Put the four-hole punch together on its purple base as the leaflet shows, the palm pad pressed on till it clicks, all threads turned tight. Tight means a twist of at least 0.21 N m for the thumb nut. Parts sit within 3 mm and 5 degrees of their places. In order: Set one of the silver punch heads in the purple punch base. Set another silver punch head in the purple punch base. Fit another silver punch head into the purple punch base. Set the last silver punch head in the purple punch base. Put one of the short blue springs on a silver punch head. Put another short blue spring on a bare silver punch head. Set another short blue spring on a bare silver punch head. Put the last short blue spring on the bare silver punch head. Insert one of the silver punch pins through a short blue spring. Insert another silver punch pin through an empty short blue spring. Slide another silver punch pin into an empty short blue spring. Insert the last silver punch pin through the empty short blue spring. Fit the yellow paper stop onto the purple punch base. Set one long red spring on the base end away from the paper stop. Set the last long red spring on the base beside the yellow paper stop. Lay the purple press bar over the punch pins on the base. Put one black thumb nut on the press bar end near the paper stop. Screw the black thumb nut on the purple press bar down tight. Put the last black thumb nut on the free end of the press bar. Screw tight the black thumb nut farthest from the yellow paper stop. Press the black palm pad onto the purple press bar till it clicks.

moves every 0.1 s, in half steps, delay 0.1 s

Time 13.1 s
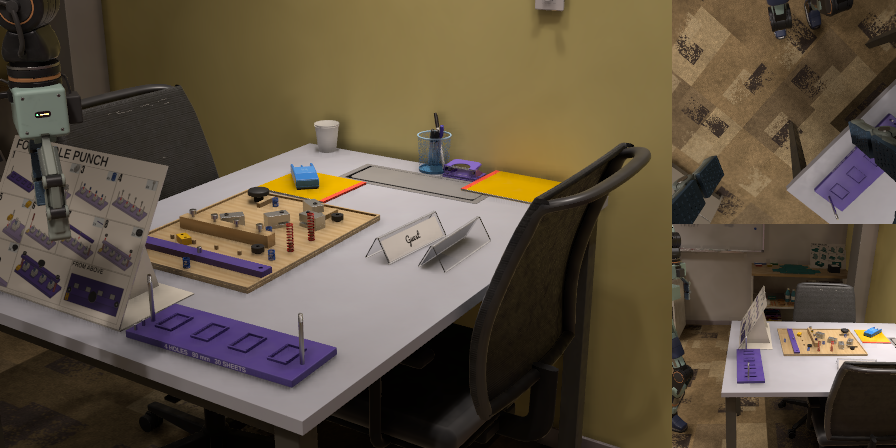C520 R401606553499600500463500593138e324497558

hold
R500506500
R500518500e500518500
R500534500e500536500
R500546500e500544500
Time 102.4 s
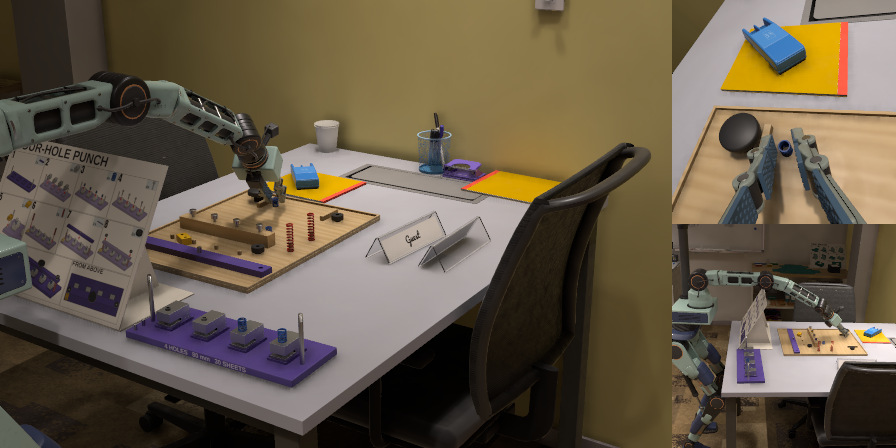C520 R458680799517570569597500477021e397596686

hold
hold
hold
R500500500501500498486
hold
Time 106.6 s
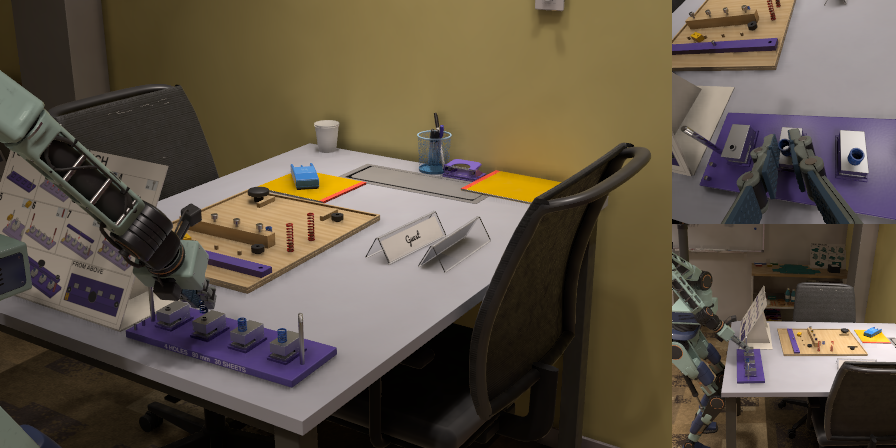C520 R437668625516569570598500478014e377553545

hold
hold
R497504498509500494500
R492510497517500489500
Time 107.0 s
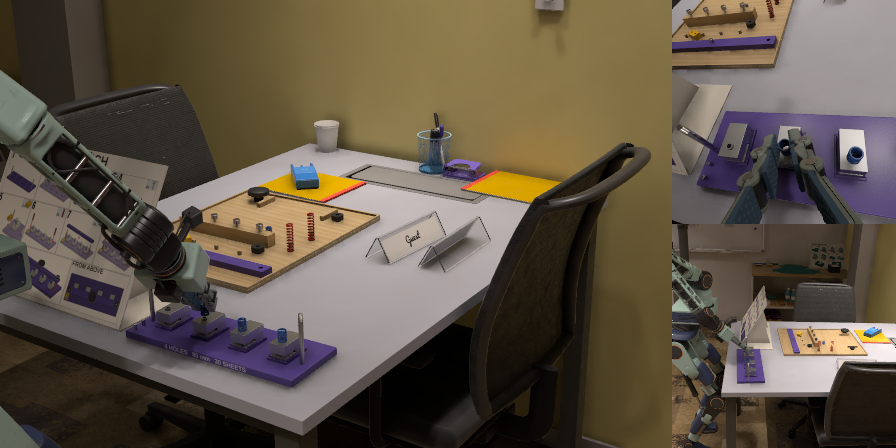C520 R437668625516570570598500478014e377553545

R493510496518500491500
R497510498514500493500
R501508503
R502504504
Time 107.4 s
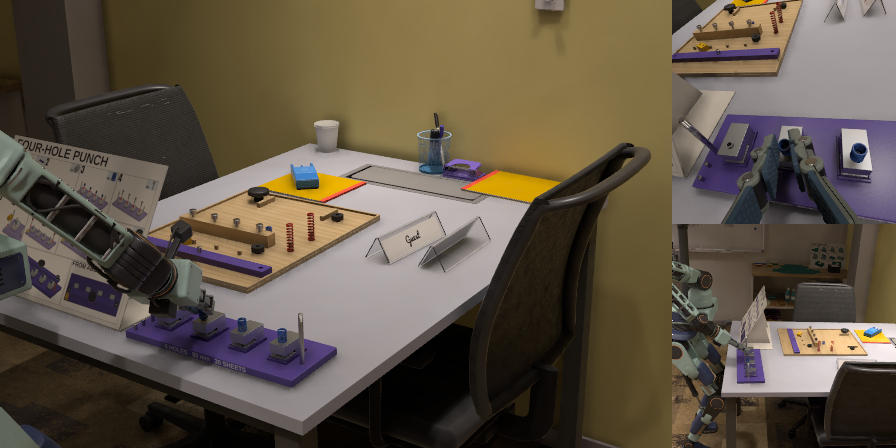C520 R436670625520560578597496478014e371566535

R504502505492500504500
R504500505484500509500
R502502504483500511500
R501502503487500508500
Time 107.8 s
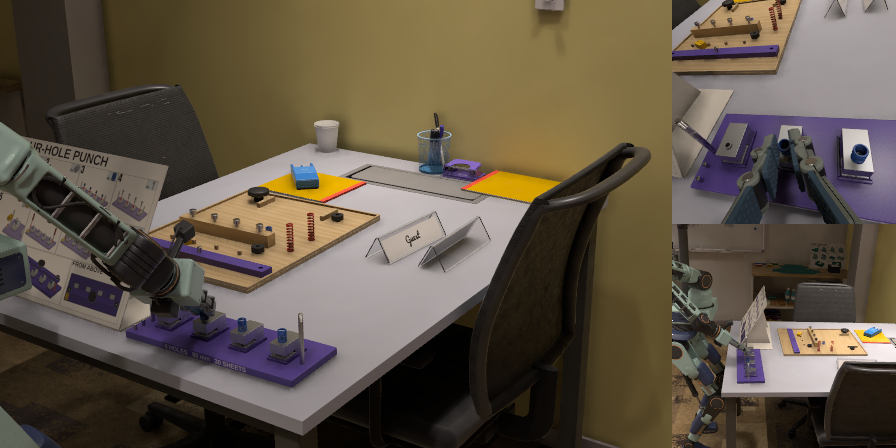C520 R436671625518564575598498478014e375562539

hold
hold
hold
R500500500500500500513
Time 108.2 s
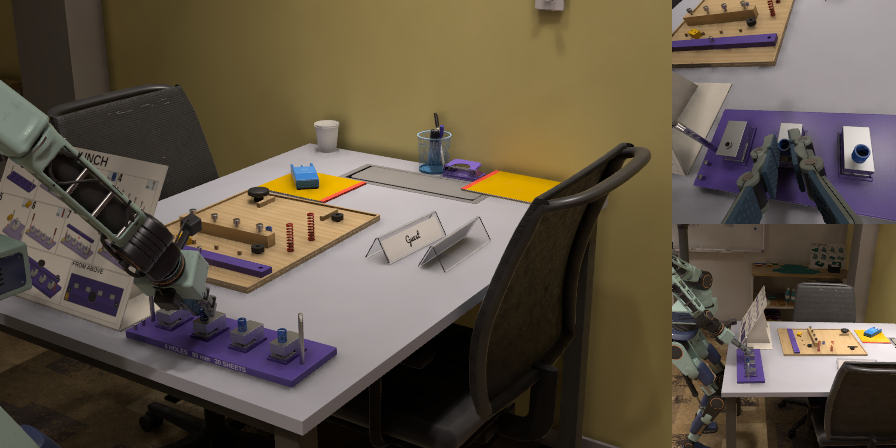C520 R436671626516569571598500478014e378556543

hold
hold
hold
R500498500
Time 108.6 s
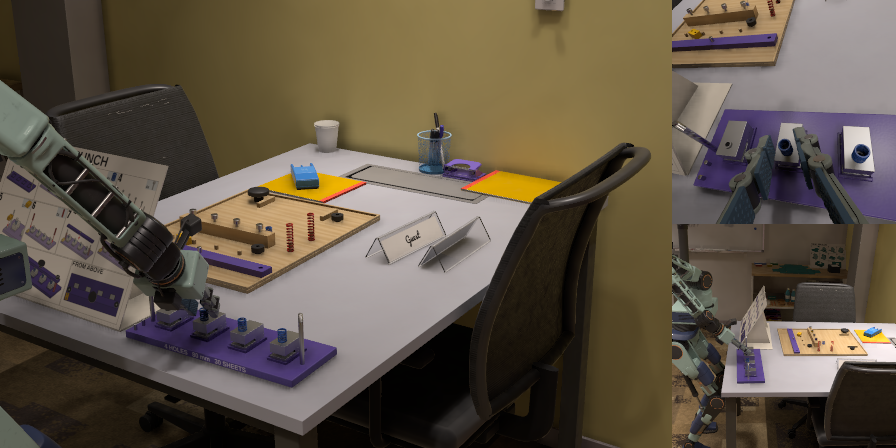C520 R436671626516569571598500478027e378556543

R500478500e487488501
R503456507498500499500
R506444538496500499500
R512444573493500503500
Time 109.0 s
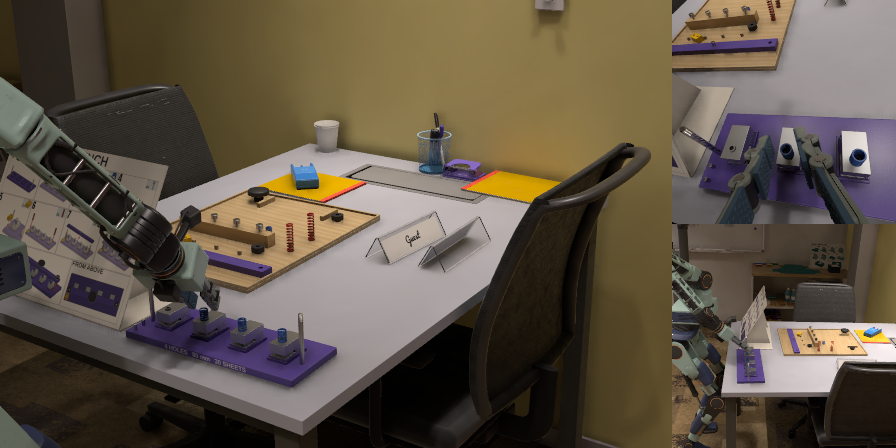C520 R436666626516569571598500478027e376553544

R518468600489500505500
R518490618488500504500
R519504623486500503500
R519506623487502501500
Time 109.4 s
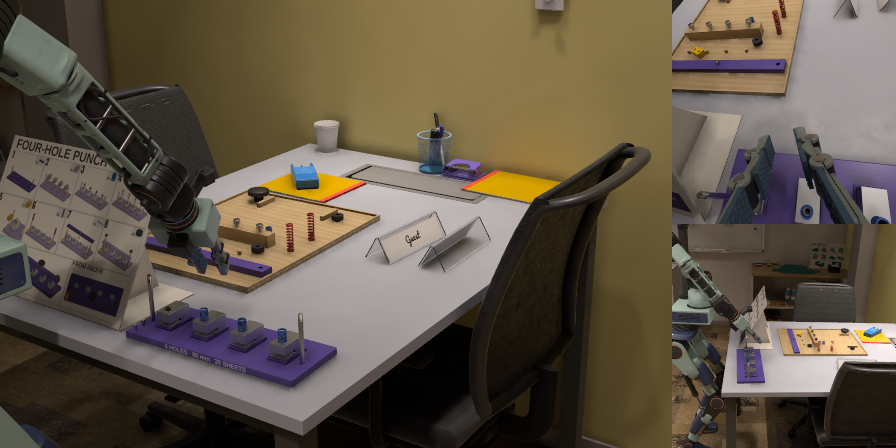C520 R440659646514575565598501478027e387542561

R520506621487502501500
R519506620486500503500
R520508619486500503500
R520508619486502503500e525486646
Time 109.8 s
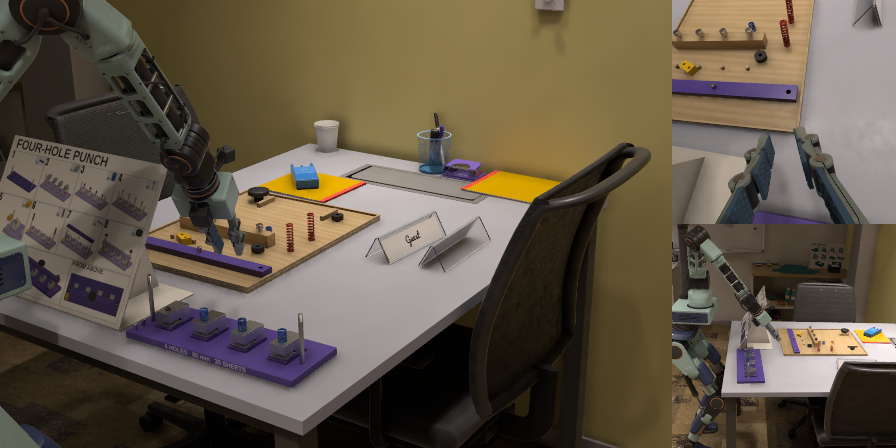C520 R444660673512581557598500478027e401536589

R518506618487502501500e513492648
R516506616487500501500e497498649
R519506620486500503500e488506653
R519506620486502503500
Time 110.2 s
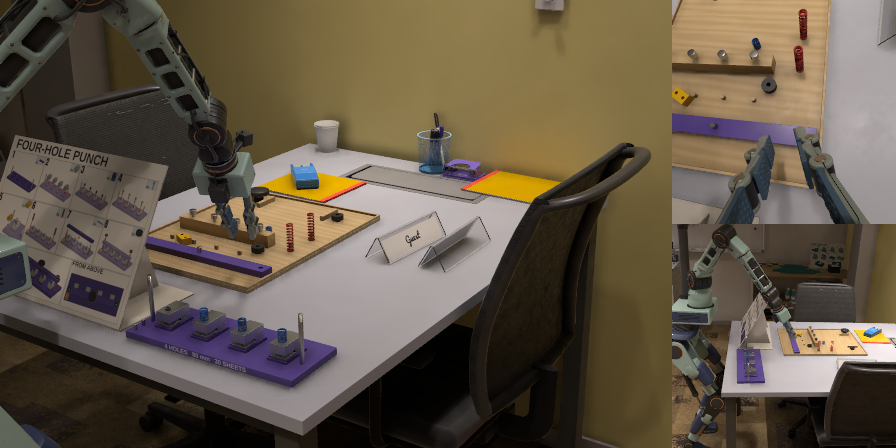C520 R449662698511587548597501477027e405534621

R518506622487500501500
R517508624486500500500
R518510622484502502500
R518508622487502501500
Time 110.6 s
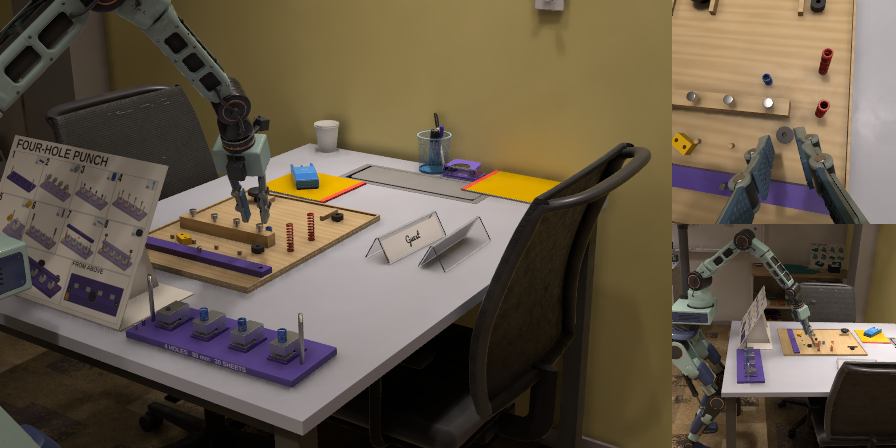C520 R453663725509592539597501477027e400541652

R516518609489500502500e493580587
R514528588490500501500e501584568
R511536553
R503534521
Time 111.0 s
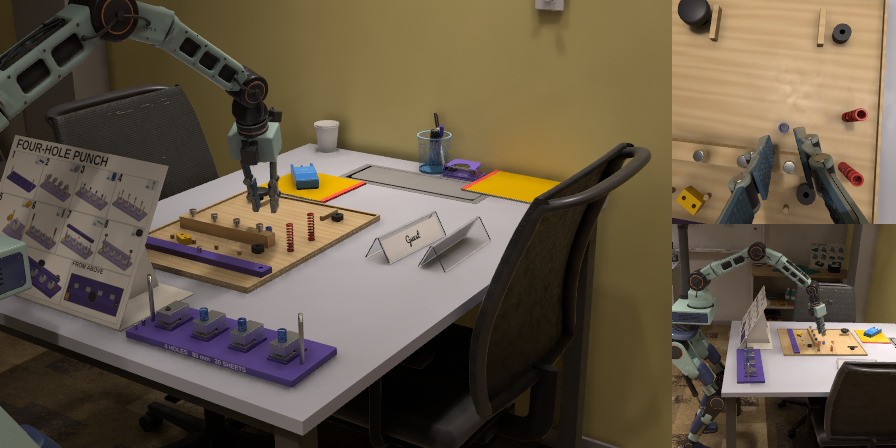C520 R457667748507595529597501476027e398558672

R502520501
R499508497
R499502497500500500500
hold
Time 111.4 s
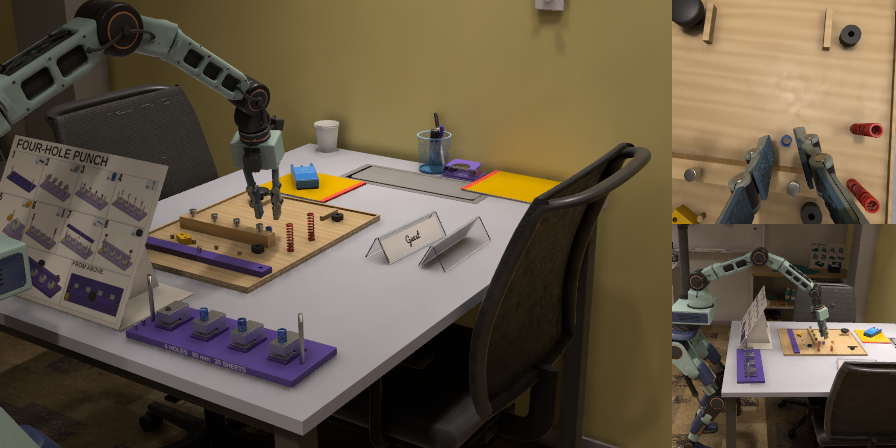C520 R457672750507595529597500476027e399563674

hold
R500514500
R500528500
R499538502
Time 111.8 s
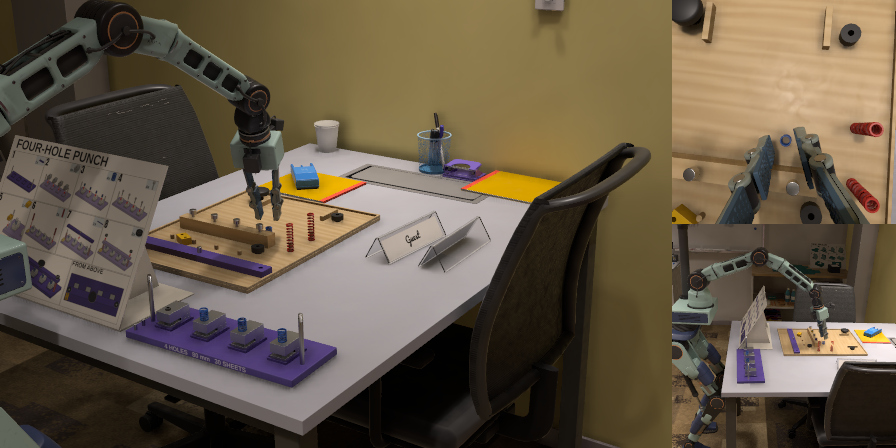C520 R457673750507595529597500476027e399563675

R502536501
R500528500
R500518500
hold
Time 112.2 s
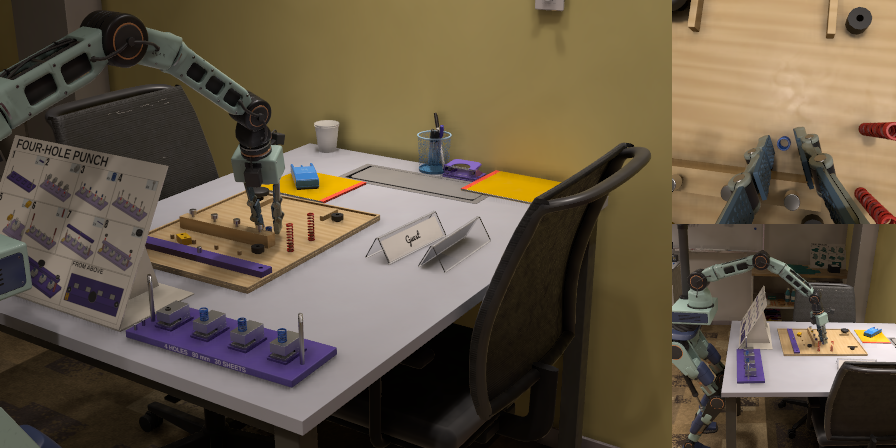C520 R457680750507595529597500476027e400568676

R500502500
hold
hold
R500500500500500500480
hold
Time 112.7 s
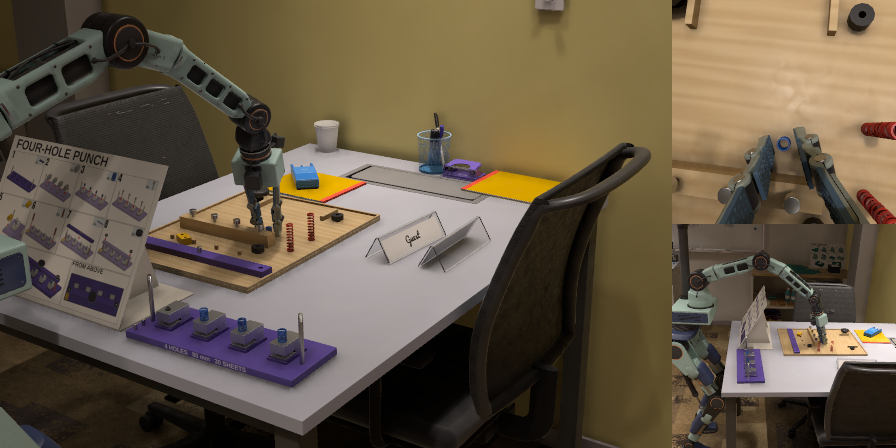C520 R457681750507595529597500476027e401568676

hold
hold
hold
hold
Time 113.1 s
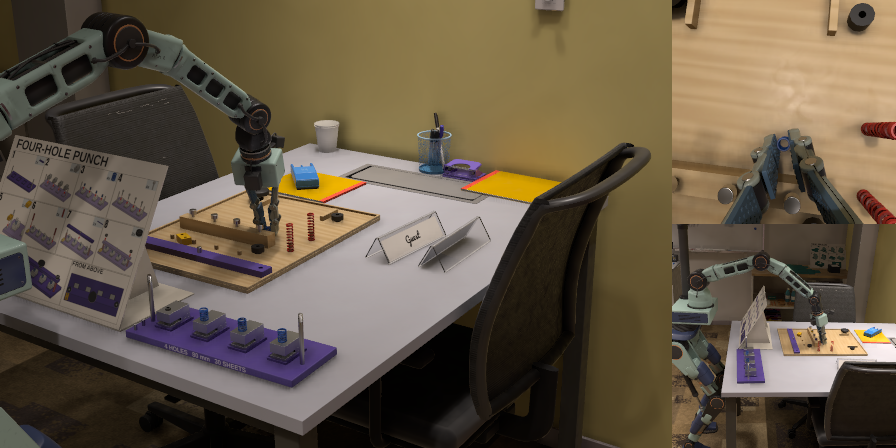C520 R457681750507595529597500476014e401568676

R500486500
R499464497
R495438482500498500500
R486418460500496500500
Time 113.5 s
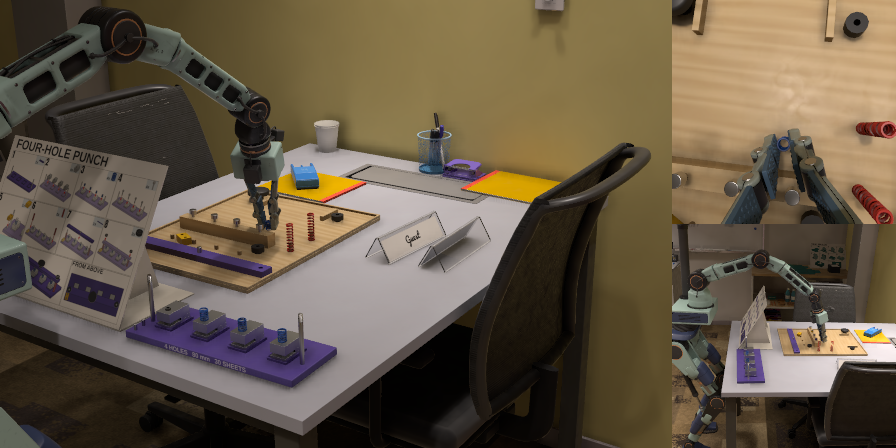C520 R457676750507595529597500477014e400566675

R478412432500494500500
R471424409499492502500
R465440393498490503500
R465450386498488503500
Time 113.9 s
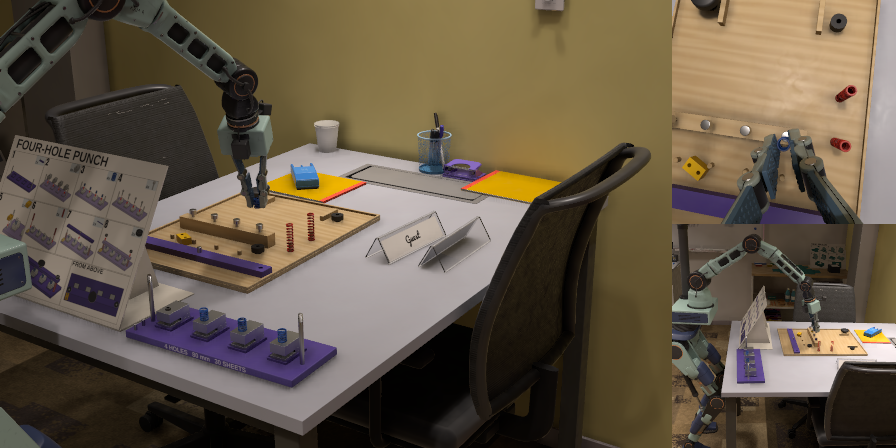C520 R452659734507595530598499481014e395546664

R462456384499488502500e479426412
R462458384499488502500e474434413
R463458382496488502500e466442417
R463460382496488502500e460448423
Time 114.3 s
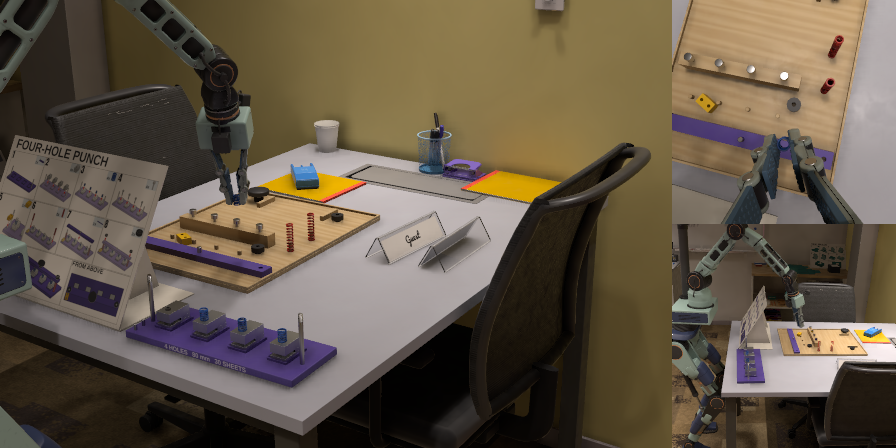C520 R443649709504595531599499490014e390529645

R464460385498488503500
R462458384498488503500
R462460384499490502500
R462460384499490502500
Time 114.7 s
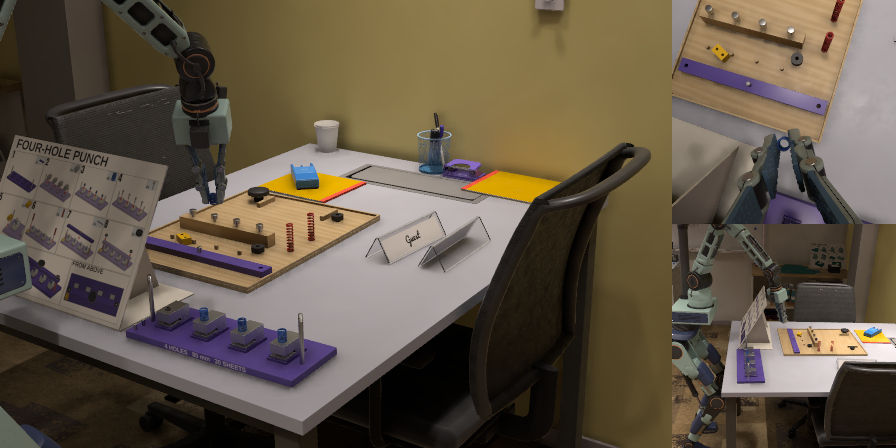C520 R435640683501595531600499498014e379518629

R463458382499488502500
R465460383498488503500
R464466380498488503500
R462478379498488503500
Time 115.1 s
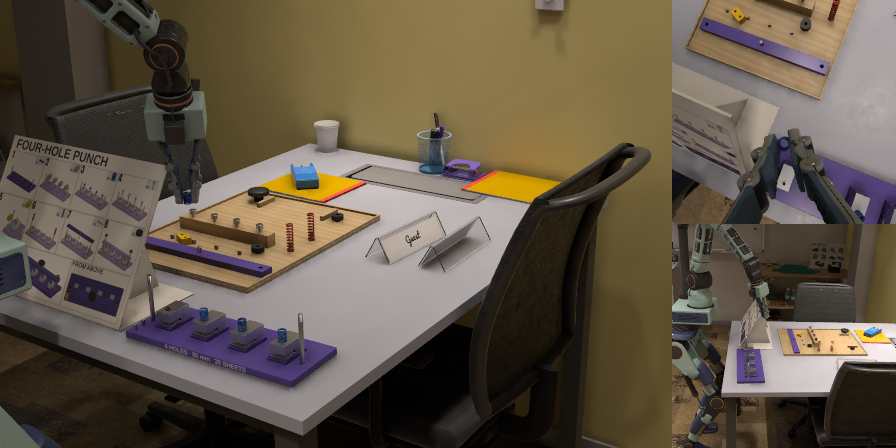C520 R427631658499595531600499506014e363511619

R467514394499490502500
R475564421499492502500
R487602455
R495622482499498502500
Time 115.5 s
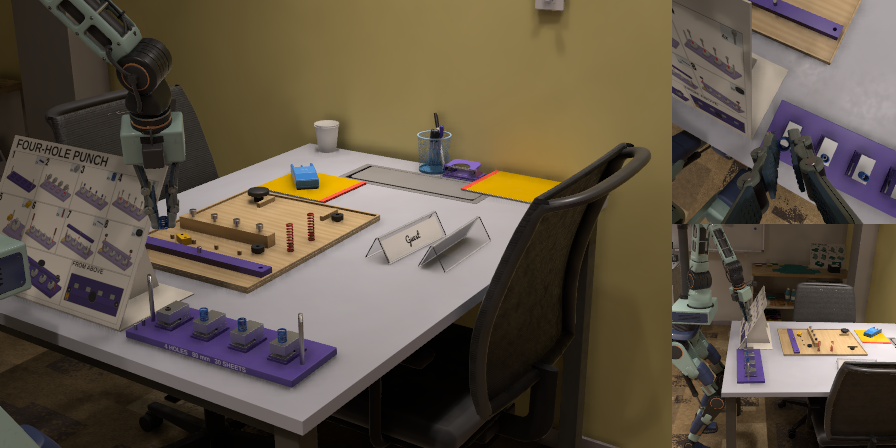C520 R421638638496595532599500512014e359510615

R499620494
R499612497e603542482
R498588499
R500556500
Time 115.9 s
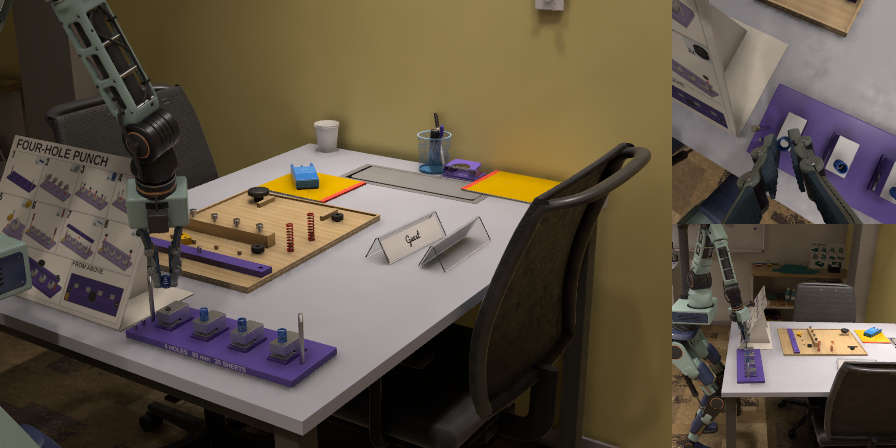C520 R420663637495595531599501513014e382518612

R500530500
R500512500
hold
hold
